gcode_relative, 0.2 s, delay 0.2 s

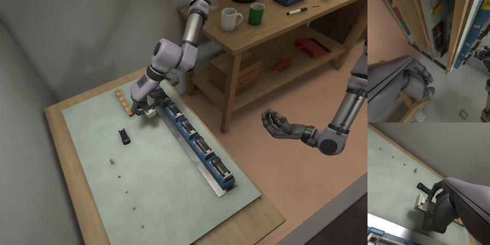R 262 -467 83, 1 0 -100, 73 -68 0, 13, tips 15 26 108, 23 65 110, 5 43 67, -12 41 59, -27 38 54. L 101 -61 41, -45 -80 40, -11 50 86, 10, tips 15 -34 124, 22 -59 125, 5 -59 125, -12 -60 122, -31 -61 110. Base. Camera 716 -111 707, -56 -27 -78, -37 93 -5

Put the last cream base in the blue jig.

T1 G91 G1 X-18.9 Y8.3 Z2.2 A0.3 B-0.3 C-0.4 S0.3
T1 M100 (middle) 0.0 1.0 -1.5
T1 M100 (ring) -0.1 0.9 -1.0
T1 M100 (little) -0.1 0.9 -1.5
T2 G91 G1 X0.0 Y0.0 Z0.0 A0.0 B0.0 C0.0 S9.6
